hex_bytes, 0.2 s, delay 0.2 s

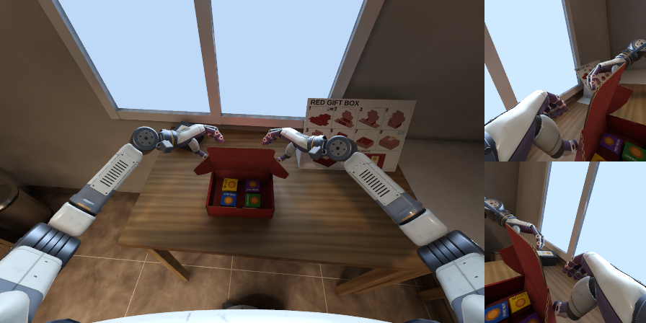R 98 503 471, -61 79 8, -45 -43 78, 56, tips 12 11 124, 21 81 125, 4 81 125, -12 82 122, -27 84 109. L -97 501 482, 61 79 2, -52 43 -74, 56, tips 12 -10 124, 21 -81 125, 4 -82 125, -12 -82 122, -27 -85 109. Base. Head 0 50. Camera 709, 0 77 64, 100 0 0

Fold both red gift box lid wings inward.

80E7EA8047F57F87F26FF80F8047FF8008008008008008008008008008008008008118158058187FE80B6E08128007FB800800800800800800800800800800800800800800800800800
